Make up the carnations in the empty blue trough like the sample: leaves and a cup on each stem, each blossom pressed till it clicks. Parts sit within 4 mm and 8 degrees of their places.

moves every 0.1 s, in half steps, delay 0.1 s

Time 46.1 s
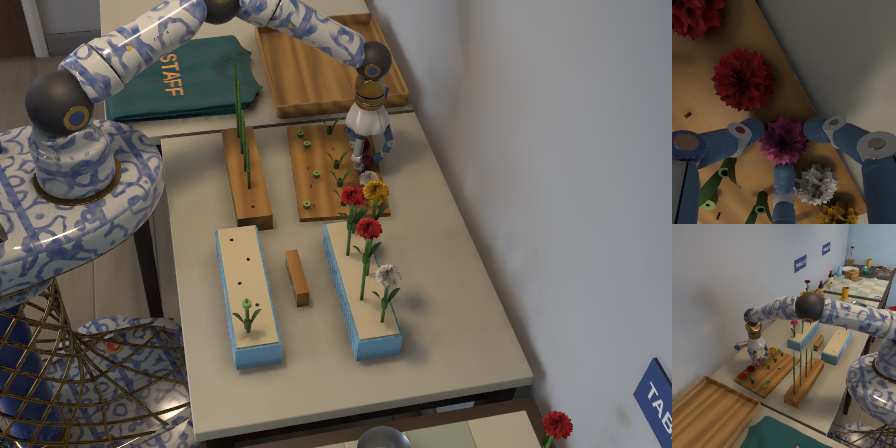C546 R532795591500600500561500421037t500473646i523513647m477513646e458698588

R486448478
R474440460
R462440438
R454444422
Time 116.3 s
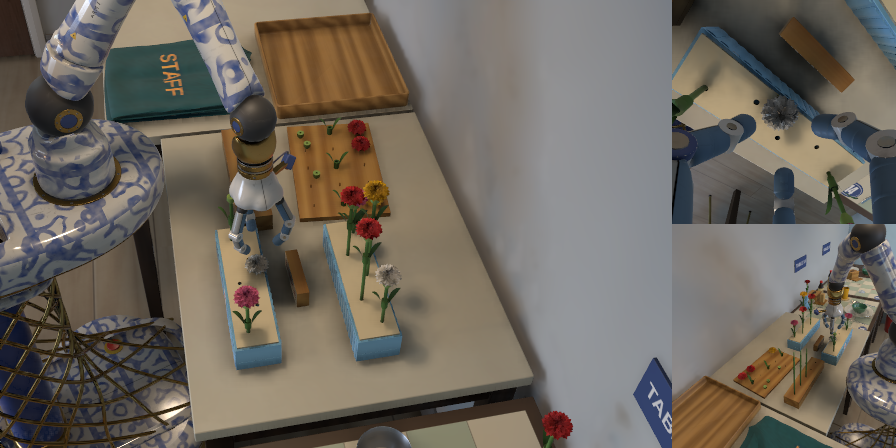C546 R481769505501600492545492411052t500466647i529517647m470517646e437651550

R502494498504476502500
R500496496504480502500
R496498496504478502500
R494500498504474502500
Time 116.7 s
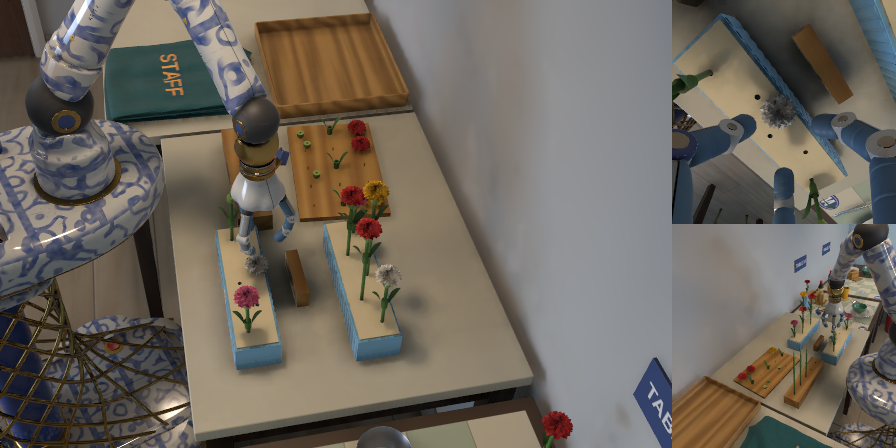C546 R482768504500600495561496421051t500467647i529517647m470517646e437650547

R492504498504470500500
R492508496504468500500
R494508496504470502500
R496510498504474502500
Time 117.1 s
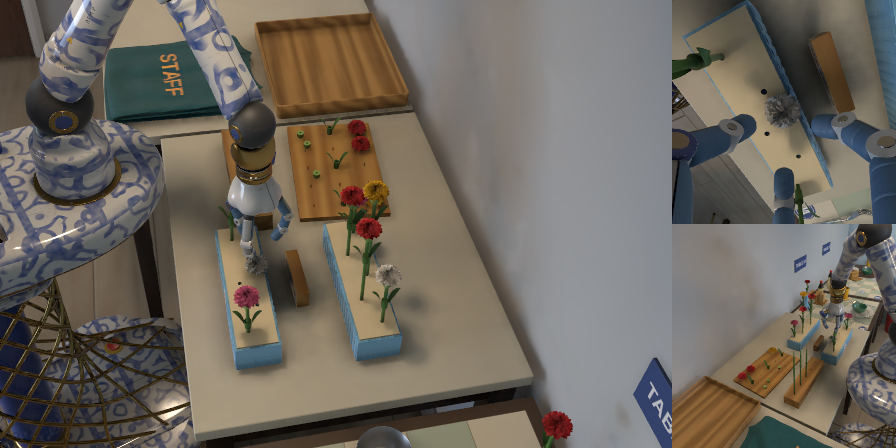C546 R480769504500600498576498435051t500467647i529517647m470517646e436649543

R498518500504482500500e516508496
R500524500e520512498
R502516500
R500506500500500500500
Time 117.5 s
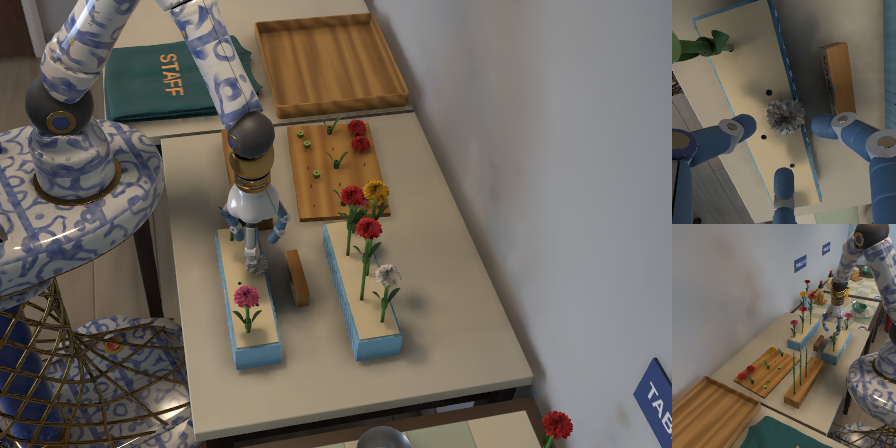C546 R480773504500600500584501446051t500467647i529517647m470517646e439651541

hold
hold
hold
Re496496488
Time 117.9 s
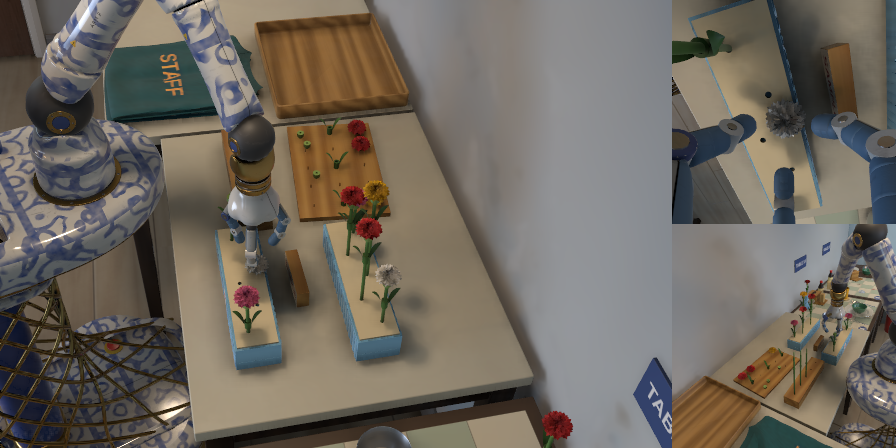C546 R480773504500600500584501446051t500467647i529517647m470517646e439651541

Re490492476
Re488492472
hold
hold
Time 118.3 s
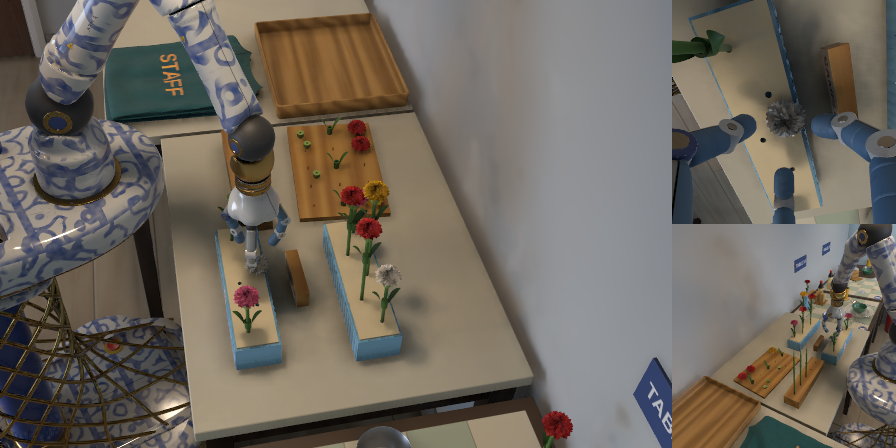C546 R480773504500600500584501446051t500467647i529517647m470517646e438650537

hold
Re494498488
Re490496474
Re488494470
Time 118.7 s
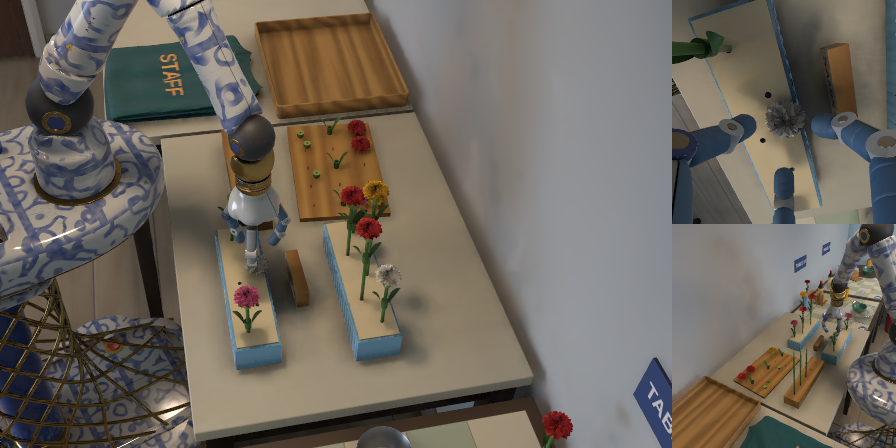C546 R480773504500600500584501446051t500467647i529517647m470517646e436649534

Re488494470
Re488496472
R500500498
hold
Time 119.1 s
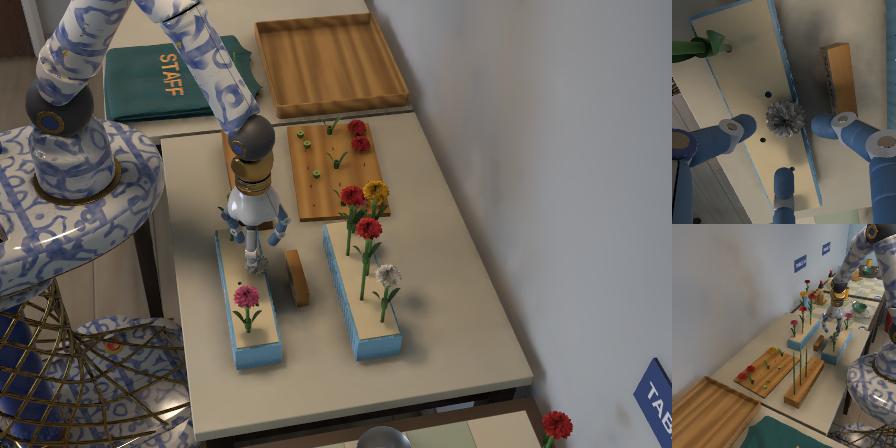C546 R480773504500600501584500446051t500467647i529517647m470517646e434648529

hold
hold
R500514500
R500530502498500500500t500502500i498499500m502499500
R500538502t500503499i496498499m503498499
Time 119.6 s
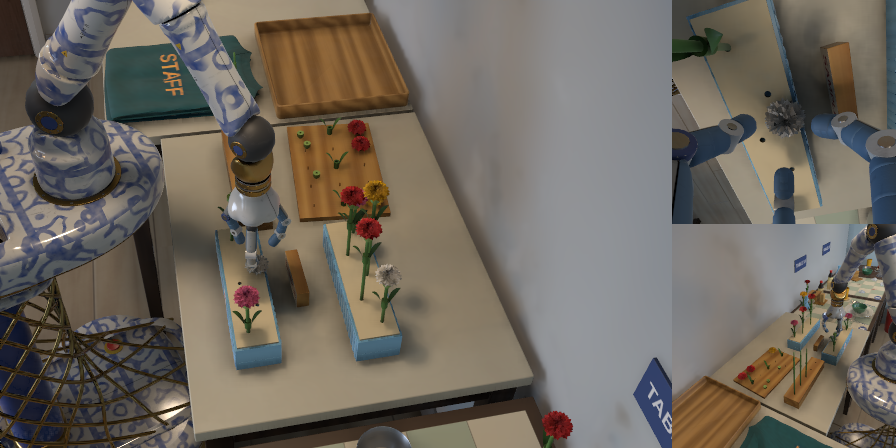C546 R480774504500600501584500446051t500467647i529517647m470517646e435649529

R500536500t500505499i493496498m506496499
R500530500t500501500i499499500m500499500
R500520500t500503500i496498499m503498500
R500512502t500500501i500500501m500500501
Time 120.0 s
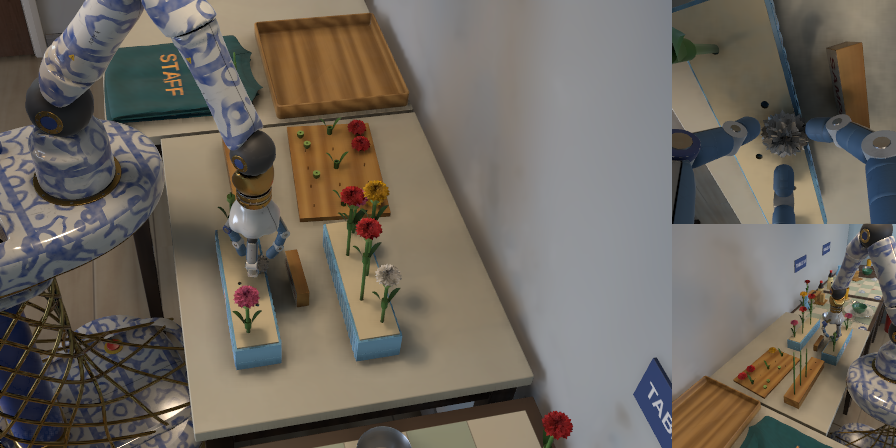C546 R480782504500600500584500446042t500470646i524514646m474515646e440652528

Rt500504501i497498501m503499501
Rt500504501i497498501m503499501
Rt500505500i496498500m504498500
Rt500502499i498499499m502499499
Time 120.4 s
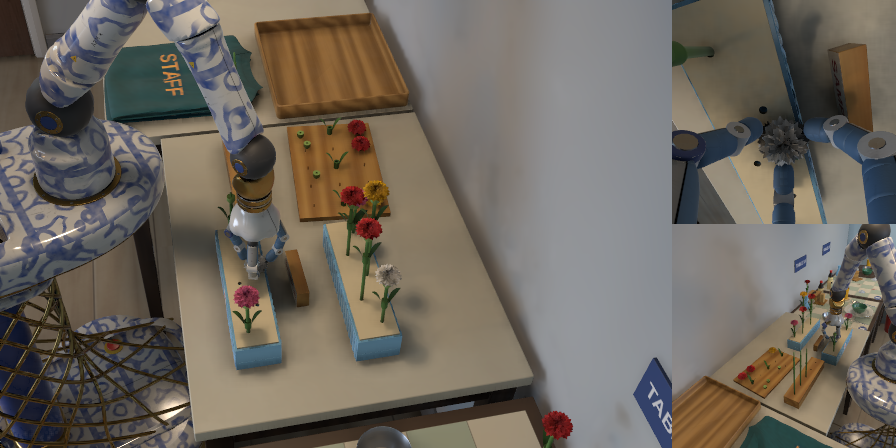C546 R480784504500600500584500446038t500473647i523513647m476514647e441653527

Rt500505497i494497497m506496497
R500498498t500506498i493496497m507496497
R498484500
R496468500500498500500
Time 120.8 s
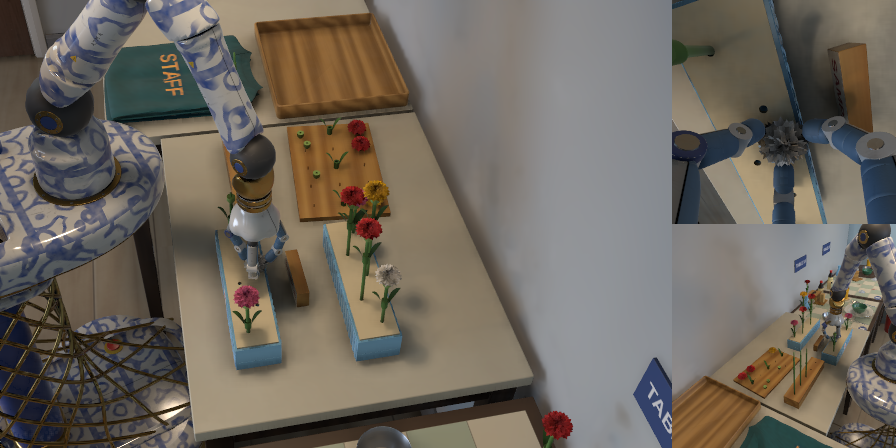C546 R480783504500600500584500446036t500474647i522513646m476514646e441653527

R488450504500496500500
R480436508500494502500
R468424514500490502500
R462418522500488500500
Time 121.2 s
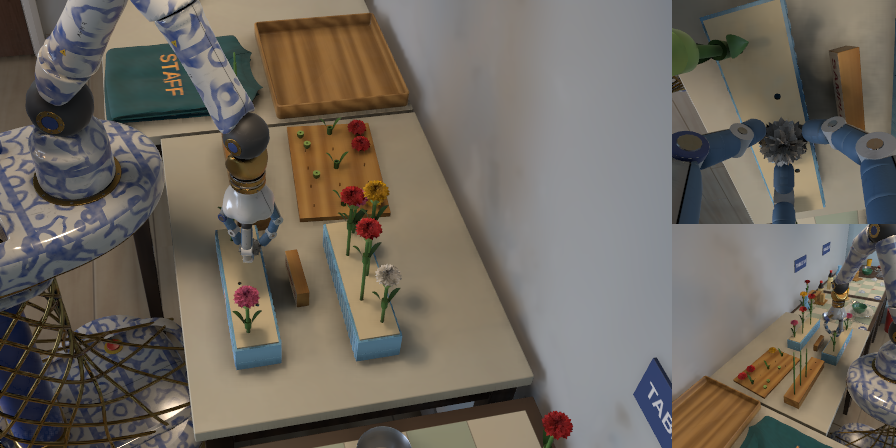C546 R477771505500600500586500449036t500475647i522513646m477514646e433647530

R462414530502488500500
R466414538502488502500
R474424540500488502500
R482436542500490502500
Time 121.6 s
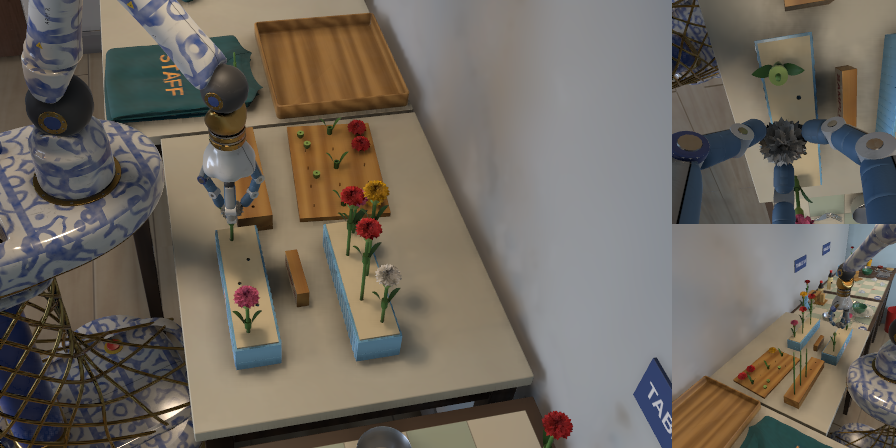C546 R469753512500600500591500458035t500475647i521513646m477513646e411640533

R490456538500494502500
R496476530502496502500
R498500518
R500518506
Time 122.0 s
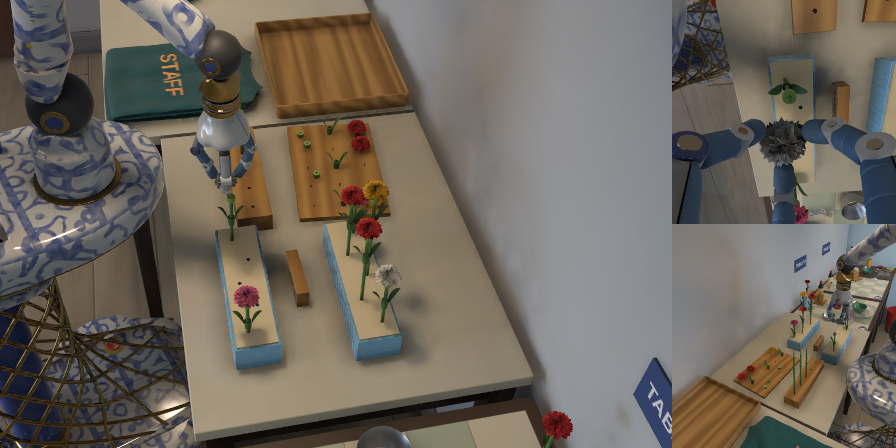C546 R467745519500600500592500462035t500475647i521513646m477513646e400639534

R500518502
R500506500
hold
hold
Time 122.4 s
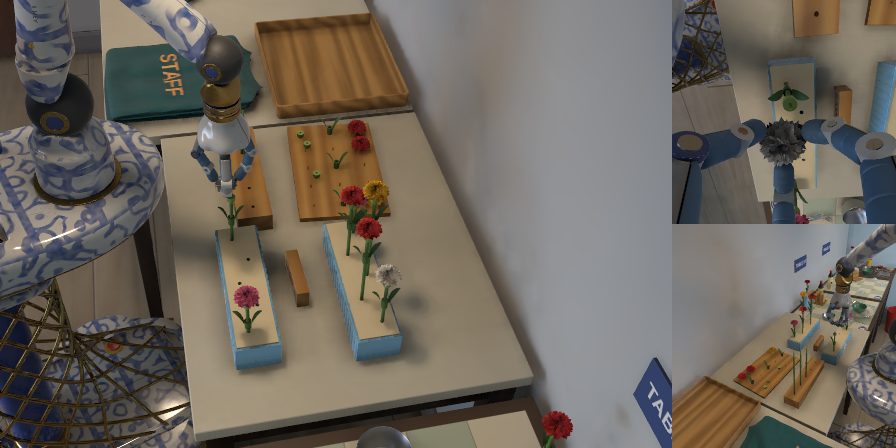C546 R467748519499600500592501462035t500475647i521513646m477513646e402639534

hold
R502502502
R502506504
R502508508
R502508508
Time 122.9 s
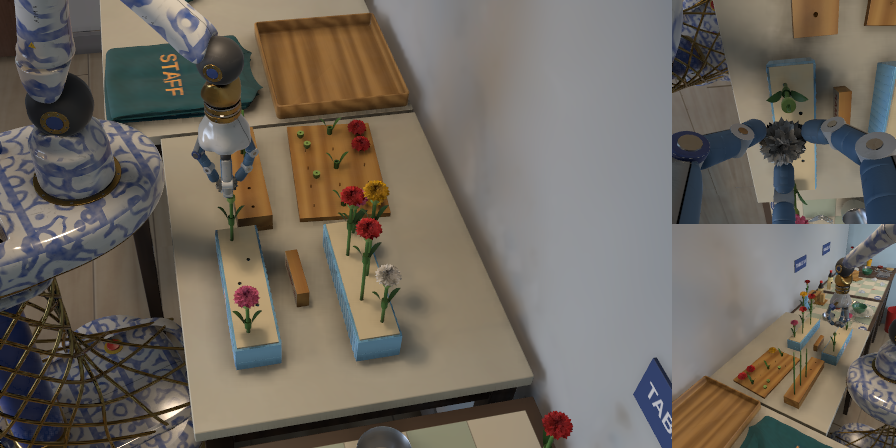C546 R467749520499600500592501462035t500475647i521513646m477513646e403639534

R502508508
R502508508
R502508508
R502508508
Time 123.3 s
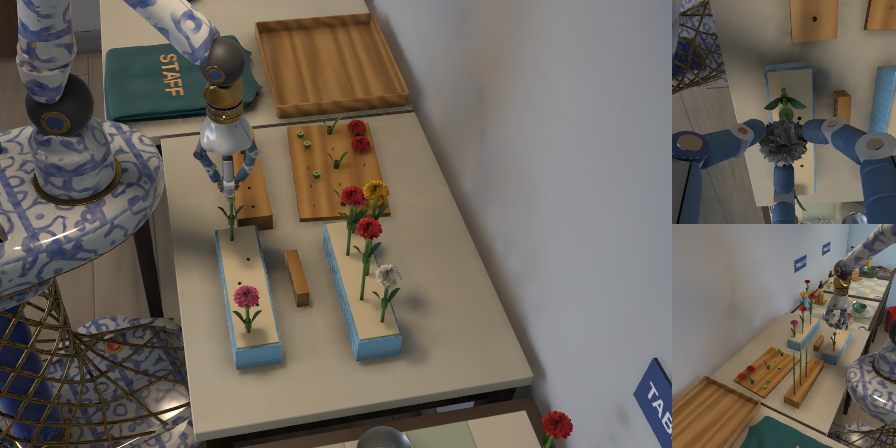C546 R468751522499600500592501462036t500475647i521513646m477513646e404639535

R502508506
R502508506
R502508508t500505498m507498498
R502508504
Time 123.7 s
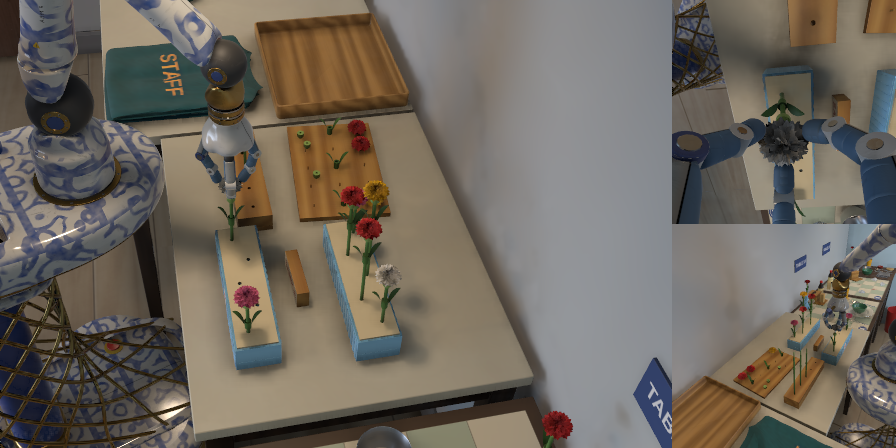C546 R468752523499600500592501462036t500474647i522513646m476514646e405639535

R500506500
R500506496
R500506496
R500506498
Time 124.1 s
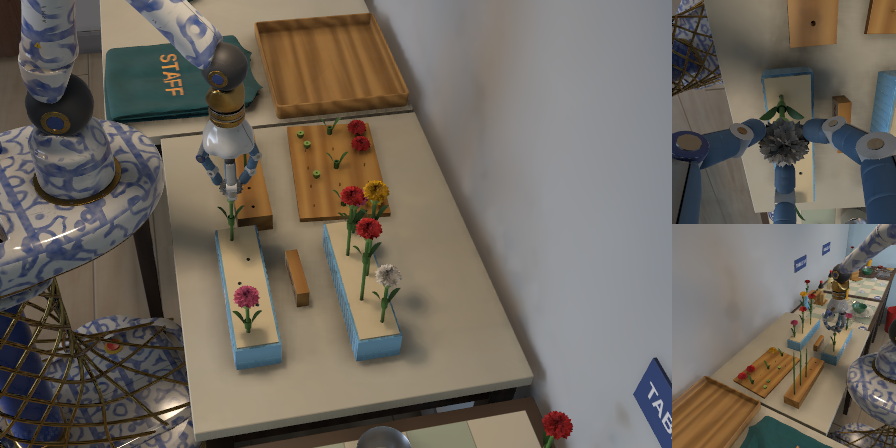C546 R468754523499600501592501462036t500475647i522513647m477515646e407639535

R500500500
Rm506496498
hold
hold
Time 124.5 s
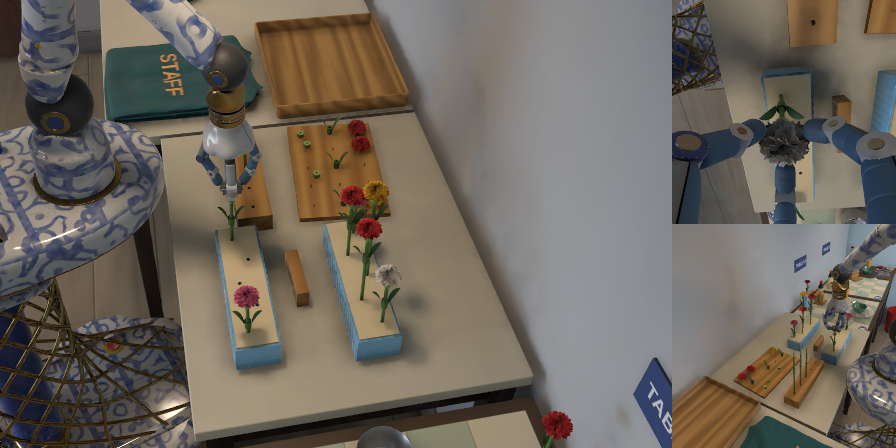C546 R468754523499600501592501462037t500475647i522513647m477515646e407639535

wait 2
R500498498
R500496498
R500494500
R498496502
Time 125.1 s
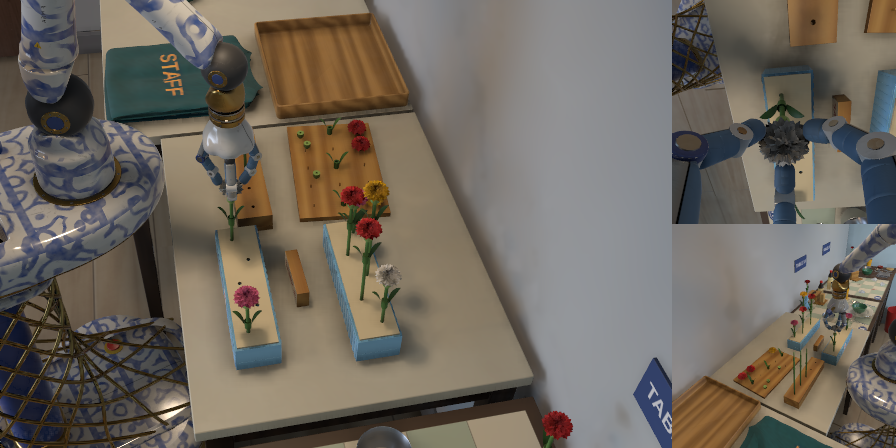C546 R468753523499600501592501462037t500474647i522513647m477514646e406639535

R496502504
R498508502
R500510500
R500508498
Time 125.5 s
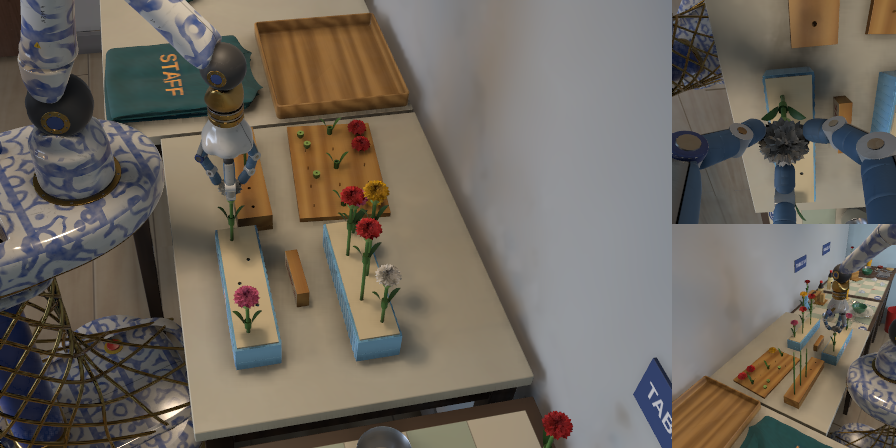C546 R468754523499600500592501462037t500474647i522513647m477514646e406639535

R500506498
R498504496
R498504494
R498504494
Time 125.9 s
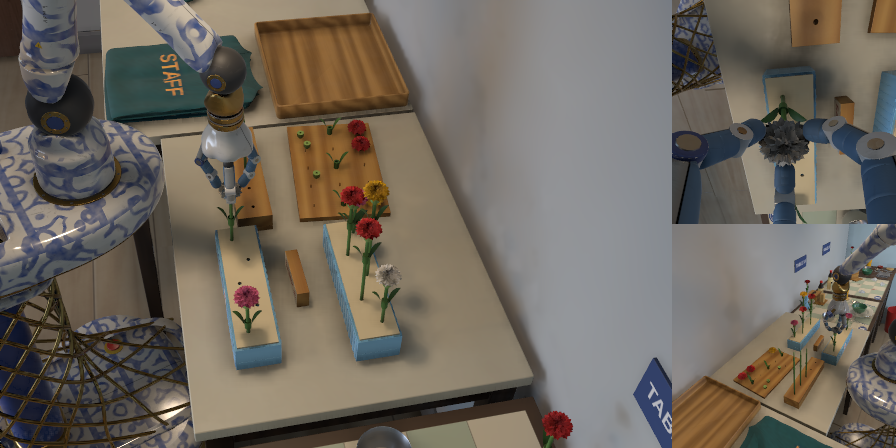C546 R468755523499600501592501462037t500474647i522513647m477514646e407639535

R498502494
hold
hold
hold
R500504500t500506498i491495497m507494498
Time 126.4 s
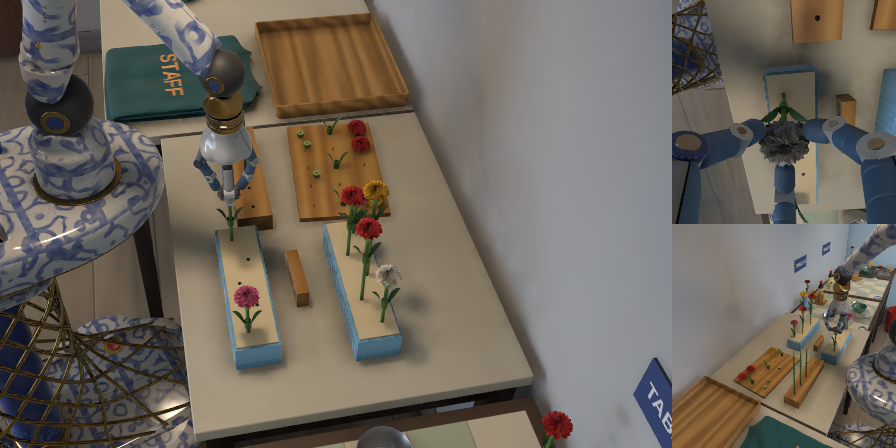C546 R467756522499600501592501462037t500474647i522513647m477514646e408639535

R500506500498500498500t500510496i486493494m512492495
R498508500t500512495i484491492m515490493
R498510500
R500512500500500498500i485491493
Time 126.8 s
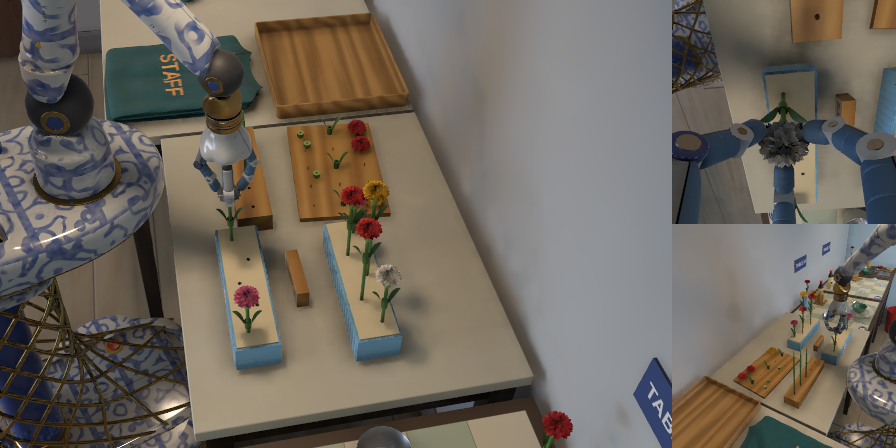C546 R467756522500600500592499462035t500475646i521513646m476513646e408639535

R500512500i486491494m515492494
R500510500
hold
hold
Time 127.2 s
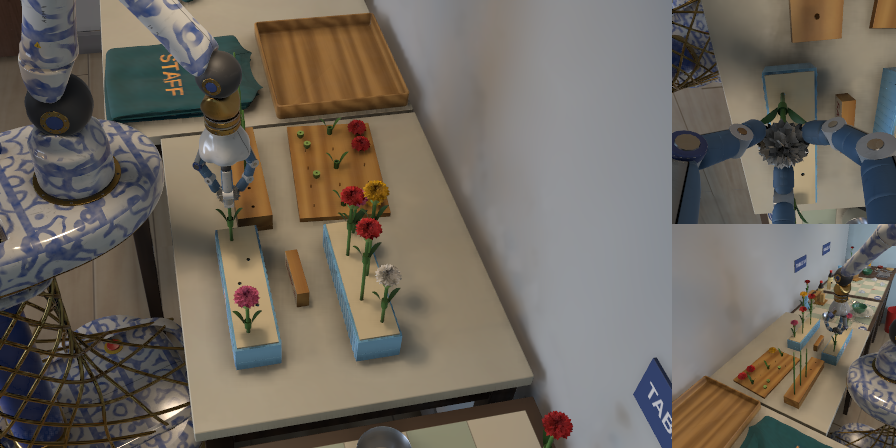C546 R467757522501600500592499462035t500475646i521513646m477513646e407639535

hold
R500502500500492500500t500508497i490493496m511494496
R500494500500486500500t500506499i493495498m509496498
R500496500500490500500t500504499i495496498m507497498
Rt500503499i496497499m505498499
